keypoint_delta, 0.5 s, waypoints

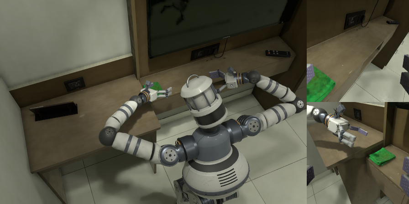R 295 1241 1020, -93 36 12, 18 13 98, 120. L 39 1336 1070, 62 35 70, 79 -25 -56, 120. Camera 1462, -1 81 59, 100 1 0

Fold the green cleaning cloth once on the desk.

R500500500 L537519506450532576405525482
